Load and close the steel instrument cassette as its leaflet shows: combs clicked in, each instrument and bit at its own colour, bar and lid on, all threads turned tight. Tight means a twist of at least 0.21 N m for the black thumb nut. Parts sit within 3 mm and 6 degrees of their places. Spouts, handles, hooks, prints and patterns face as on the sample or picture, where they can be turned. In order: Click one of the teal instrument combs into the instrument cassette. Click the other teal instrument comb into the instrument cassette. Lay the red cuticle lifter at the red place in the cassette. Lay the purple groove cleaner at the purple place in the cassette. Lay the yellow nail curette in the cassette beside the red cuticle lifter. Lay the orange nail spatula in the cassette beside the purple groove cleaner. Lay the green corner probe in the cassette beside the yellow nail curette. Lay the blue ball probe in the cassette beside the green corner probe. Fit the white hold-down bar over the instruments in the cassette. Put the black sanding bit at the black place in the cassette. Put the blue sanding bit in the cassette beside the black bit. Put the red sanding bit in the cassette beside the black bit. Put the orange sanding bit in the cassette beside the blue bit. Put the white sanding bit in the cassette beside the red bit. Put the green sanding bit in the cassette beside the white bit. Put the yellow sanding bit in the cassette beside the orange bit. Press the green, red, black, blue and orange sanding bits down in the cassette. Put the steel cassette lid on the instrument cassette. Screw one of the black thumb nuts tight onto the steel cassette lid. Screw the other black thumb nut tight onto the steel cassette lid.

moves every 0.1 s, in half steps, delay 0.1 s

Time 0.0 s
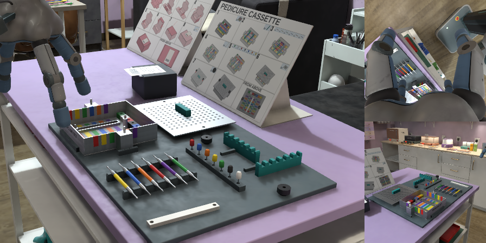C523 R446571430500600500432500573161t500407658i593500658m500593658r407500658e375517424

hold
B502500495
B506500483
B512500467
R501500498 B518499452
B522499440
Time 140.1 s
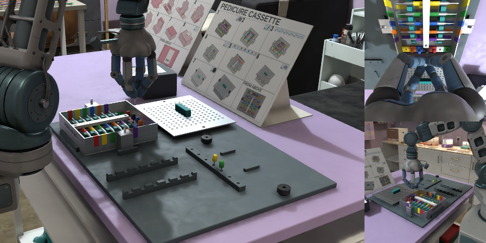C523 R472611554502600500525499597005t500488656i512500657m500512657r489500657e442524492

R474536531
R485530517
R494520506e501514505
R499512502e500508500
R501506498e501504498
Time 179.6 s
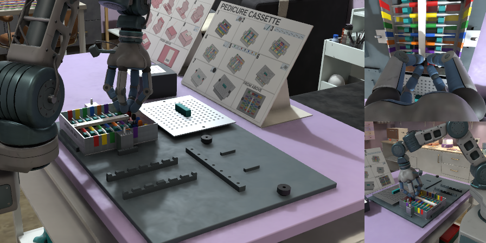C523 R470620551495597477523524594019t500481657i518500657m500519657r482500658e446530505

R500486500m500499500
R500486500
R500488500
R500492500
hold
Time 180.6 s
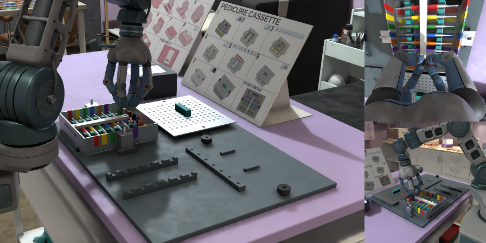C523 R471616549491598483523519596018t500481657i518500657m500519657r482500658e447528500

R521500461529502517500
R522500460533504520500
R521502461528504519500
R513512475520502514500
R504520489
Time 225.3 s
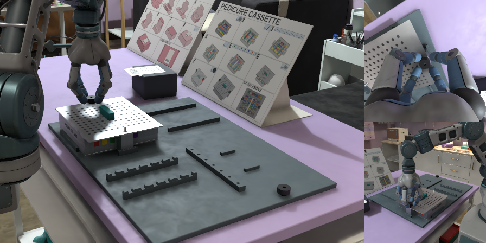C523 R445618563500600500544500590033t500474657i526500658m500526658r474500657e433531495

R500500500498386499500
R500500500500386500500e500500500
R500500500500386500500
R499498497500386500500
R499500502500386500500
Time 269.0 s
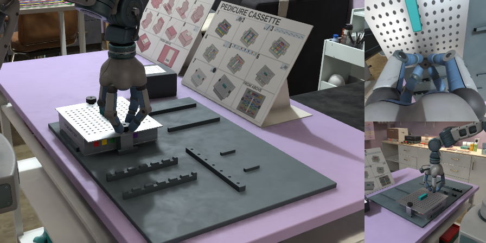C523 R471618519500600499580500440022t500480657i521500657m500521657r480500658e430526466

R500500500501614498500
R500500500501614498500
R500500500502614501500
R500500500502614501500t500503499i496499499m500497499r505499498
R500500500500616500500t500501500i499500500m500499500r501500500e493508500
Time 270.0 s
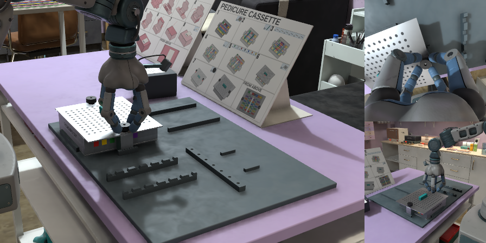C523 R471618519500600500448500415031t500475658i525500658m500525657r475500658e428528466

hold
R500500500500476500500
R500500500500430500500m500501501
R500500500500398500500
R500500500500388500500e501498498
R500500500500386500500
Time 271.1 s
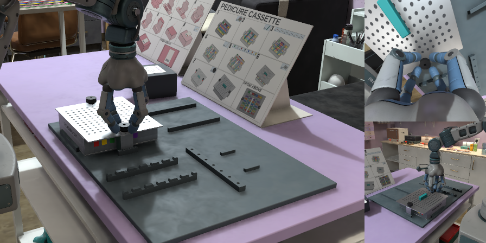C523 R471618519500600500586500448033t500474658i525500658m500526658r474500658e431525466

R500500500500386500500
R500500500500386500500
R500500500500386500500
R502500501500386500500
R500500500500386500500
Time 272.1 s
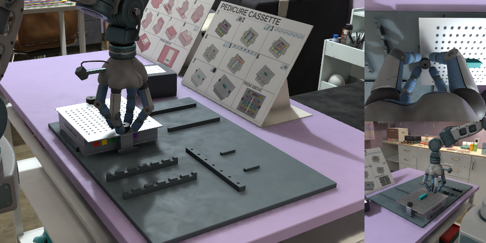C523 R471618519499600500503500600033t500474658i525500658m500526658r474500658e432523466

R500500500500386500500
R502500501500386500500e498502499
R500500500500386500500
R497500501500386500500
R500500500500386500500
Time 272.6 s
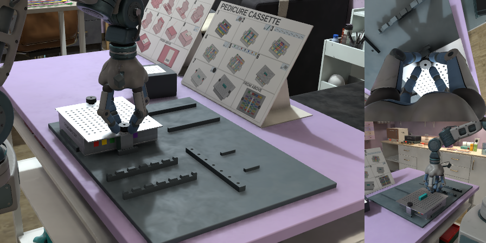C523 R471618519500600500415500553033t500474658i525500658m500526658r474500658e433523466

R500500500500386500500
R500498500501388498500t500505500i495500500m500494500r506500500
R500500500501386498500
R500500500500410500500t500505500i495500500m500494500r506500500
R500500500500456500500t500506500i495500500m500494500r506500500
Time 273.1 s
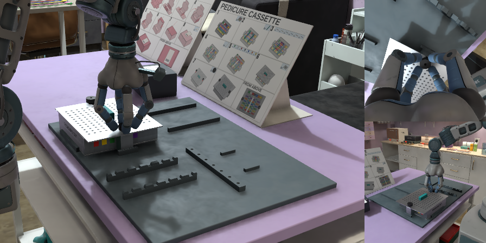C523 R471618519500600500411500455025t500478658i522500658m500522658r478500658e433521466

R500500500500488500500t500503499i495500498m500495498r505500498
Rt500505497i491500495m500491495r509500495
hold
R500500500500508500500i492500496
R500500500500548500500e496506500
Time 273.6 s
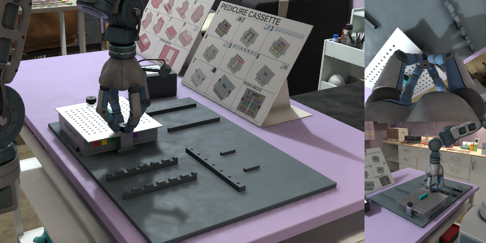C523 R471618519500600500416500445022t500479657i521500657m500521658r480500658e433521466

R500500500500590500500
R500498500500610500500
R500500500500612500500
R500500500500614500500
R500498500500614500500e495510501
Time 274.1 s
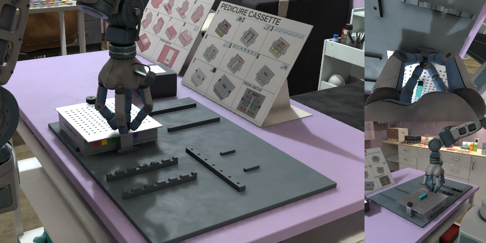C523 R471618519500600500403500526022t500479657i521500657m500521657r480500658e433522466

R500500500500614500500
R500500500500614500500
R500500500502614501500
R500498500500614500500
R500498500500614500500
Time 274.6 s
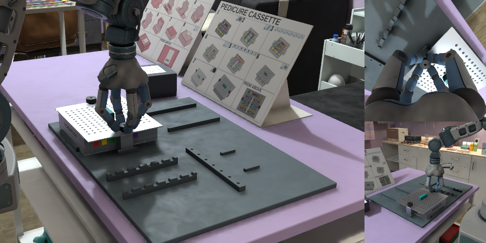C523 R471618518500600500484500599022t500479657i521500657m500521657r480500658e432523466

R500500500500614500500
R500498500502614501500e494508499
R500498500502614501500
R500498500500614500500
R500500500500614500500
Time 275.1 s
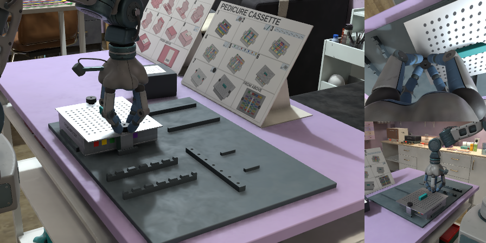C523 R471618518500600500570500571022t500479657i521500657m500521657r480500657e431524466

R500500500500616500500
R500498500500616500500e496508500
R500498500500614500500
R500498500501614498500
R500500500500614500500
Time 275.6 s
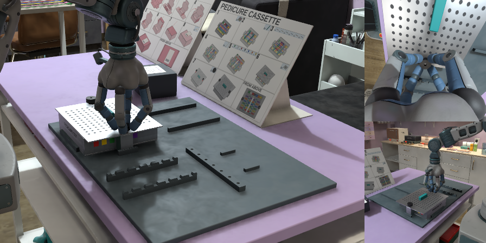C523 R471618518500600500594500465022t500479657i521500657m500521657r480500657e430526466

R500500500502614501500
R500498500500614500500e493508500
R500498500500614500500
R500500500500614500500
R500500500501614498500t500504499i494500498m500494498r506500498
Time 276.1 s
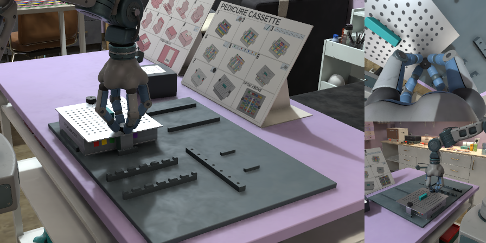C523 R471618519500600500527500404022t500479657i521500657m500521657r480500657e430527466

R500498500500614500500t500501499i498500499m500498499r502500499e493506500
R500498500500606500500t500499500i501500500m500501500r499500500
R500500500500568500500t500497500i503500500m500503500r497500500
R500500500500526500500t500496500i504500500m500504500r496500500
hold
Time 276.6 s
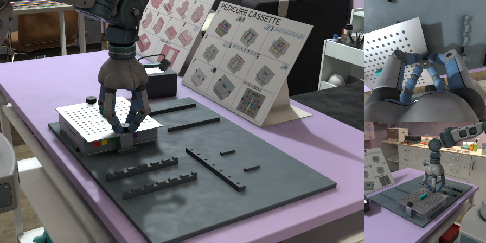C523 R471618519500600500448500414027t500477657i523500657m500523658r477500658e428528466

Rr497500500
Rt500499500
R500500500500490500500i501500500m500501500
R500500500500450500500
R500500500500408500500
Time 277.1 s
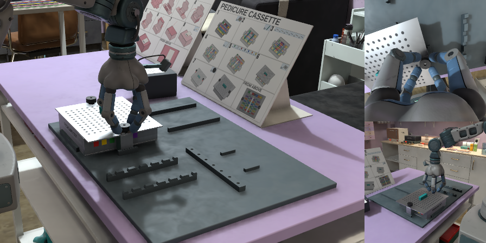C523 R471618518500600500461500408033t500474657i526500658m500526658r474500658e429527466

R500500500500388500500e503498499
R500500500500386500500
R500500500500386500500
R502500501500386500500
R500500500500386500500
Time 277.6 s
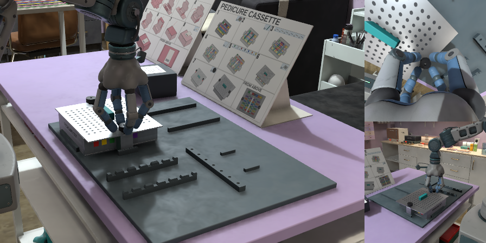C523 R471618519500600500559500419033t500474657i526500658m500526658r474500658e430526466

R498498499500386500500e498498499
R500498500500386500500
R500500500500386500500
R502500501500386500500
R500502500500386500500
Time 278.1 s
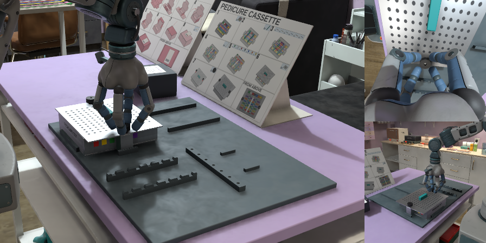C523 R471618518500600500599500511033t500474657i526500658m500526658r474500658e431525466

R499500502500386500500e500500500
R500500500500386500500
R500500500500386500500
R500500500500386500500
R499500502498386499500
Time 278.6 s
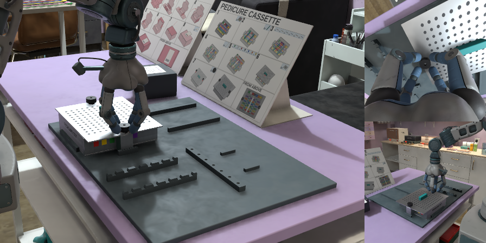C523 R471618519500600500541500591033t500474657i526500658m500526658r474500658e432524466

R500498500498386499500
R500500500500386500500e500500500
R500500500500388500500
R498500499500388500500
R500500500500386500500
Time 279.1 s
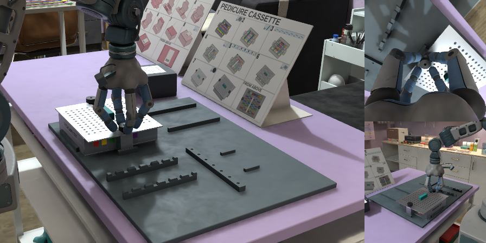C523 R471618518500600500442500582033t500474657i526500658m500526658r474500658e432523466

R502500501500386500500
R500498500501386498500e498500499
R500500500501386498500
R498500499500386500500t500505500i495500500m500494500r506500500
R500500500498386499500
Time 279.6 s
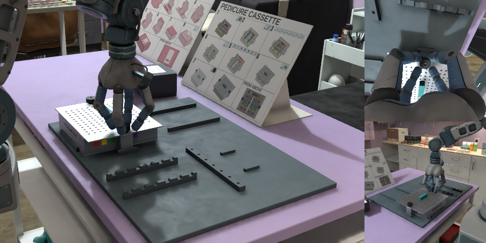C523 R471618519500600500400500491031t500475657i525500658m500525658r475500658e433522466

R500500500500396500500t500505500i495500500m500494500r506500500
R500498500500436500500t500505500i495500500m500494500r506500500
Rt500501499i498500499m500497499r503500499
R500500500t500504498i494500497m500493496r507500496
Rt500505497i492500496m500490495r509500495
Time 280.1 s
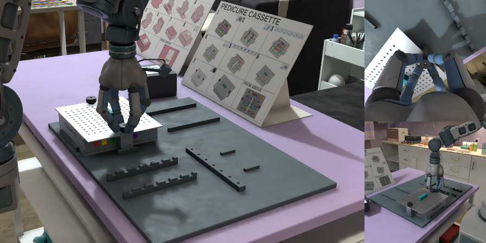C523 R471618519500600500416500445023t500479658i522500658m500521658r479500658e433522466

hold
R500500500500514500500m500492496
R500500500500554500500e496506500
R500498500500594500500
R500498500500612500500
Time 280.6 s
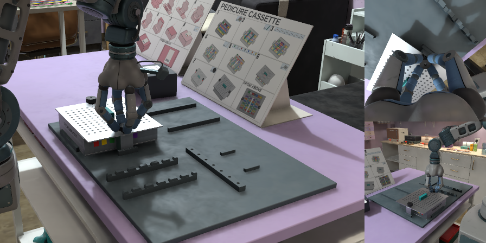C523 R471618519500600500402500479022t500479657i521500657m500520658r480500658e433522466

R500500500500614500500
R500498500500614500500
R500498500500614500500e496508500
R500500500500614500500
R500498500500614500500
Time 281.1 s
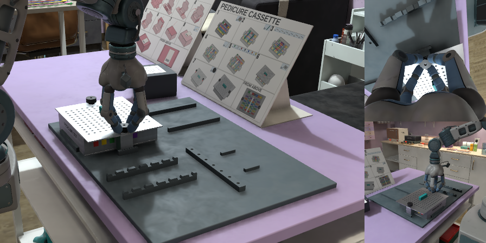C523 R471618519500600500432500574022t500479657i521500657m500520658r480500658e432523466

R500500500500614500500
R500498500500614500500
R500498500500614500500
R500500500500614500500e496506500
R500498500500614500500
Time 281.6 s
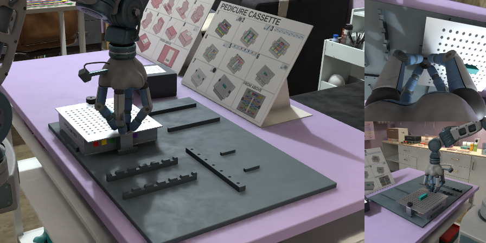C523 R471618518500600500529500596022t500479657i521500657m500520657r480500657e432524466

R500498500502614501500
R500500500502614501500
R499498502500614500500e494506499
R499498502500614500500
R499498502500614500500
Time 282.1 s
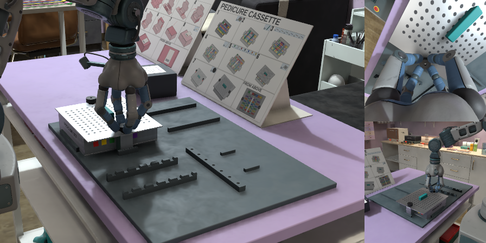C523 R471618518500600500597500523022t500479657i521500657m500520657r480500658e431525466

R502500501500614500500
R502500501500614500500e495508501
R500498500501614498500
R500498500501614498500
R500500500500614500500
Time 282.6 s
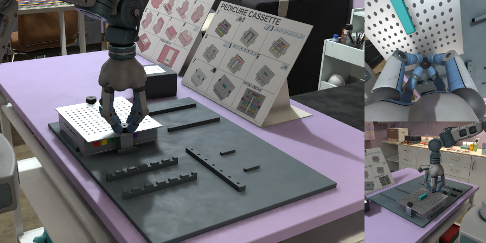C523 R471618518500600500569500428022t500479657i521500657m500520657r480500658e430526466

R500498500500616500500
R500498500500616500500e493508500
R500500500500614500500t500503499i495500498m500495498r505500498
R500498500500614500500t500501500i499500500m500499500r501500500
R500498500500600500500t500498500i502500500m500502500r498500500
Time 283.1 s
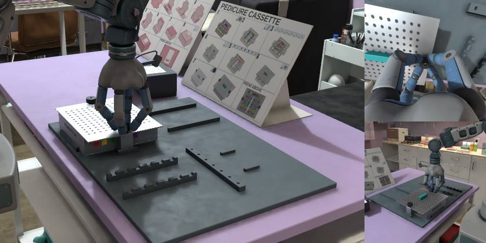C523 R471618519500600500472500404023t500479657i521500658m500521658r479500658e429527466

R500500500500560500500t500496500i504500500m500504500r496500500
Rt500496499i504500499m500504499r496500499
Rt500497500i503500500
R500500500t500499500m500502500r498500500
R500500500500498500500
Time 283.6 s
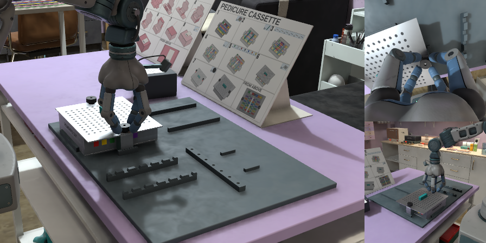C523 R471618519500600500448500415032t500474657i526500657m500525657r475500657e429528466

R500500500500468500500
R500500500500424500500e498500499
R500500500500396500500
R500498500500388500500
R502500501500388500500t500499500
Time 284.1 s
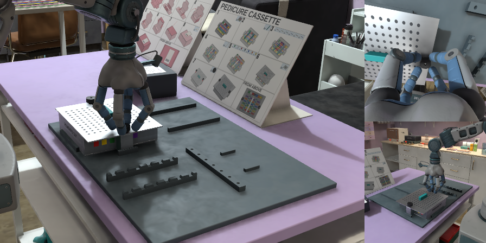C523 R471618519500600500512500401032t500475657i526500658m500526658r474500658e429527466

R500500500500388500500
R498500499500388500500e498500499
R500498500500388500500
R500498500500388500500
R500500500500386500500
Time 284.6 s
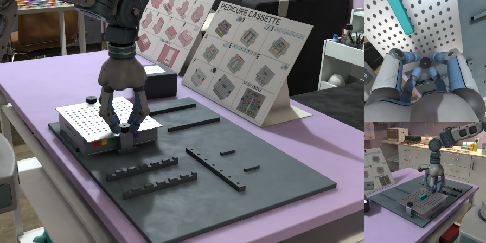C523 R471618519500600500591500459033t500474657i526500658m500526658r474500658e430526466

R500500500500388500500
R500500500500388500500
R500500500500388500500e502500501
R500500500500388500500
R500500500500388500500
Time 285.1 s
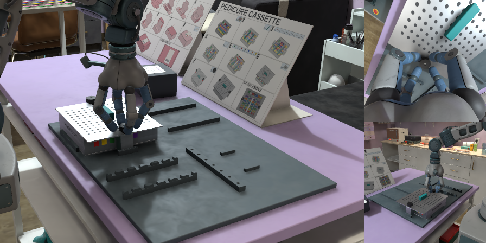C523 R471618518500600501582500557033t500474657i526500658m500526658r474500658e431524466

R502500501498388499500
R500500500498388499500
R497498501500388500500t500502500i497500500m500497500r503500500e500500500
R500500500500388500500t500504500i495500500m500495500r505500500
R500500500500390500500t500504500i494500500m500495500r505500500
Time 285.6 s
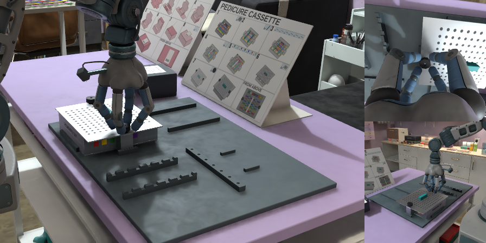C523 R471618519500600500494500600029t500475657i524500658m500524658r477500658e432524466

R500500500500420500500t500504500i494500500m500495500r505500500
R500500500500464500500t500505501i499500500m500499500r500500499
Rt500501500i498500499m500499499r502500499
Rt500502498i493500497m500494497r507500497
Rt500504497i490500496m500490496r511500496
R500500500500514500500r509500497
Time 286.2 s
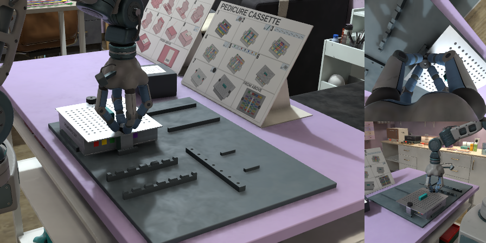C523 R471618519500600500460500591023t500479657i521500658m500521657r479500657e432523466

R500500500500554500500i491500496
R500500500500592500500
R500500500500610500500e495508501
R500500500500612500500
R500500500500614500500
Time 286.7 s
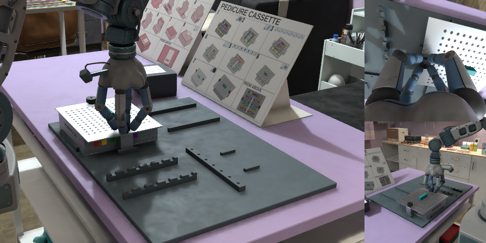C523 R471618519500600500524500597023t500479657i520500658m500520658r479500658e431524466

R500500500499604502500
R500500500500462500500
hold
hold
hold
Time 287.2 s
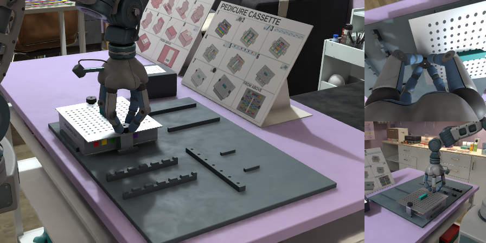C523 R471618519500600500537500593022t500479657i520500658m500520657r479500658e432523466

hold
R500502500t500506497i489500494m500490495r512500494
R500504500500502500500t500512494i480500489m500481490r521500489
R500504500500512500500t500518490i471500482m500472483r530500482
R500504500500522500500
R500502500500528500500i471500483r529500482
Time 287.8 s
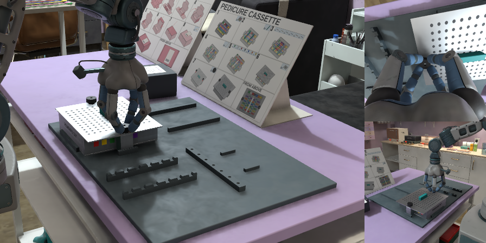C523 R471619519500600500543500590020t500480656i519500657m500519657r481500657e432523466

R500502500500528500500
R500502500500530500500
R500502500500530500500e495508501
R500502500500524500500
R500502500500516500500
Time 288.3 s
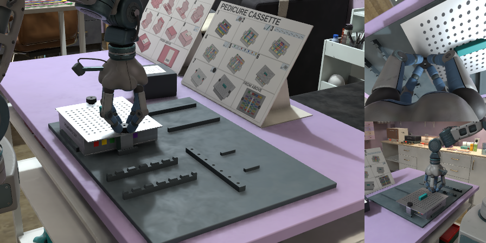C523 R471618519501600500563499578020t500480656i519500657m500519657r481500657e431524466

R500502500500514500500
R500502500500514500500
R500502500500512500500
R500502500499512502500
hold
